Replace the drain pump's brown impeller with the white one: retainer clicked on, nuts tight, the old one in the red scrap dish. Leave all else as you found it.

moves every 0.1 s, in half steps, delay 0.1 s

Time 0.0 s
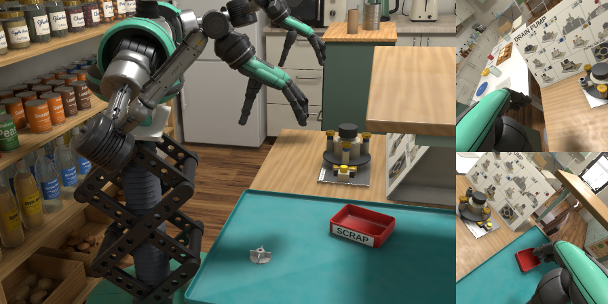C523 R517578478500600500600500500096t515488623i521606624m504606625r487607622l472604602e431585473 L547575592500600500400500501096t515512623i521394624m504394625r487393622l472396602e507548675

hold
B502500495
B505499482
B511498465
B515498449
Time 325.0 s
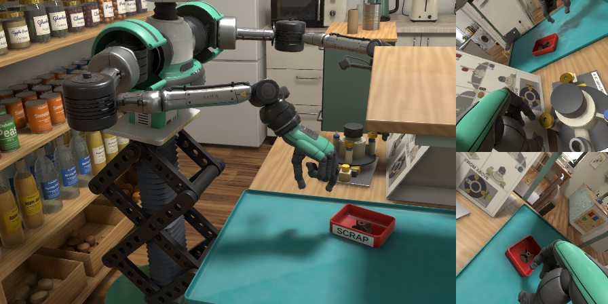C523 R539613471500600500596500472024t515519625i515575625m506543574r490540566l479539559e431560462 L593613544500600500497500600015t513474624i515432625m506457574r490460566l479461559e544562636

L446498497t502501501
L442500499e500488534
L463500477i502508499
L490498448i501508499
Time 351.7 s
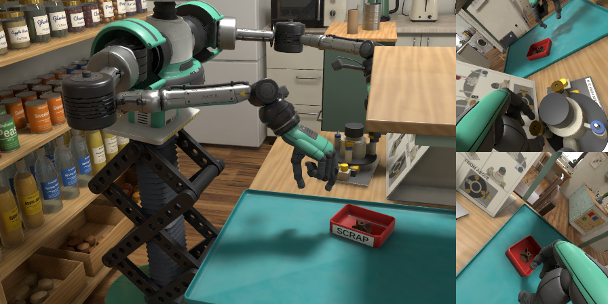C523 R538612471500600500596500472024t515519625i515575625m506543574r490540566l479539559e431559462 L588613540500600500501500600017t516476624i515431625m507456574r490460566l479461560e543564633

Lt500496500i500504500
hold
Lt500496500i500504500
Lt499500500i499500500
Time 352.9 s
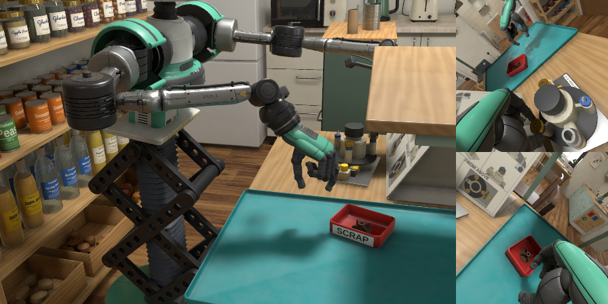C523 R538612471500600500596500472024t515519625i515575625m506543574r490540566l479539559e431559462 L588613540500600500542500591009t516470624i516437625m507456569r490460561l479460555e540564616

Lt501479493i504522492m500500497l500500498
Lt501483495i503517494
Lt500494498i500506498m500500501r500500501l500500501
Lt500501500i499500500m500500502
Lt500502500i500499500
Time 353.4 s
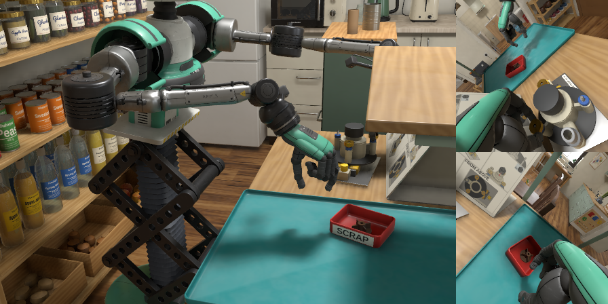C523 R538612471500600500596500472024t515519625i515575625m506543574r490540566l479539559e431559462 L588613540500600500542500591009t516470624i515436625m507456566r490460559l479460553e540564616

Lt500502500i500499500
Lt500502500i500498500
Lt500502500
hold
L500498500t500502500i500499500m500500502r500500502l500500502
Li500499500r500499504l500501504
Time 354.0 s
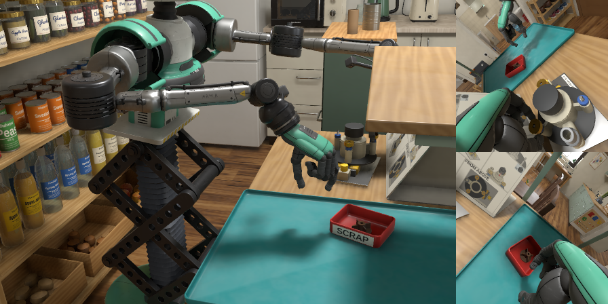C523 R538612471500600500596500472024t515519625i515575625m506543574r490540566l479539559e431559462 L588613540500600500542500591014t515474624i515433625m507456568r490460560l478460554e540564617

Li500498500m500500502
Lm499500502r500499503l501501502
Lt500501501m499500502r500500502l501500502
Lm500500502r500500502
Lm500500502
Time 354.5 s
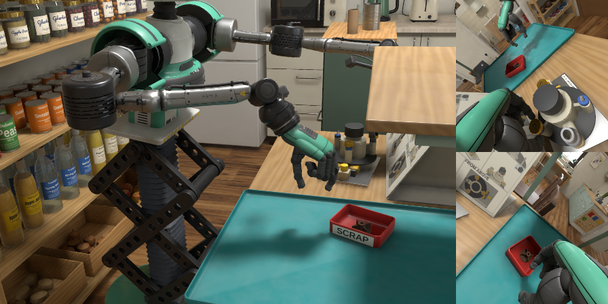C523 R538612471500600500596500472024t515519625i515575625m506543574r490540566l479539559e431559462 L588613540500600500542500591017t515476625i516430625m506456571r491460565l479461559e540564616

L500498498500496500500m500500502
L500498498500474500500m500500502e514498546
L502498500500448500500
L500498504498434500500
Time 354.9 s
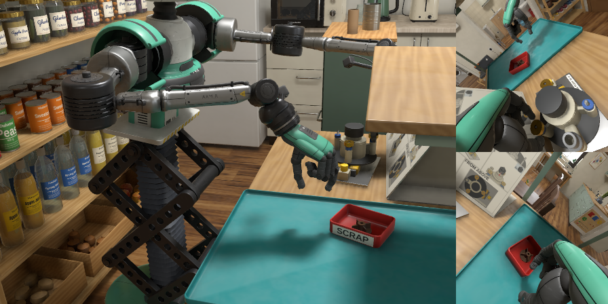C523 R538612471500600500596500472024t515519625i515575625m506543574r490540566l479539559e431560462 L588613540500600501525499597017t515476625i516430625m506456573r490459566l479461559e542564624

L498496502498426500500m500500501
L498498500498418500500
L498498498496428500500
L498498498496458500500e501476520
